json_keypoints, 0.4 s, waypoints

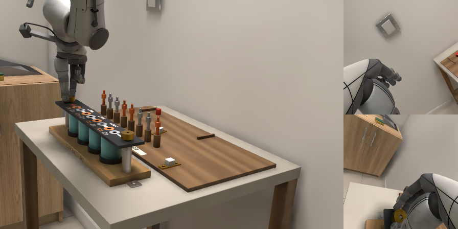R 468 40 98, -2 1 -100, 52 85 0, 22, tips 15 32 134, 26 68 136, 7 72 135, -11 47 60. L 540 343 305, 0 0 -100, -100 0 0, 104, tips 9 10 133, 25 -112 135, 6 -113 135, -11 -113 131. Base. Camera 111 -868 343, 58 76 -28, 81 -59 7
{"right": {"points": [470.2, 39.6, 217.6, 457.4, 22.6, 97.6, 479.2, 58.4, 97.6], "thumb": [15.5, 31.8, 133.8], "index": [25.9, 68.0, 135.7], "middle": [7.1, 71.9, 135.4], "ring": [-10.8, 47.1, 59.9]}, "left": {"points": [539.8, 343.0, 424.7, 477.7, 342.9, 304.8, 601.4, 342.9, 304.6], "thumb": [8.8, 10.0, 133.1], "index": [24.9, -112.4, 134.9], "middle": [6.5, -112.6, 135.3], "ring": [-11.3, -113.2, 131.3]}, "base": [0.0, 0.0, 0.000]}

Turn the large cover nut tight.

{"right": {"points": [471.1, 39.9, 217.9, 464.4, 27.6, 97.9, 476.7, 52.9, 97.9], "thumb": [15.5, 34.9, 132.9], "index": [25.8, 66.1, 135.2], "middle": [7.1, 69.4, 134.5], "ring": [-10.8, 46.5, 60.3]}, "left": {"points": [539.6, 342.7, 424.9, 477.5, 342.6, 305.1, 601.2, 342.6, 304.8]}}
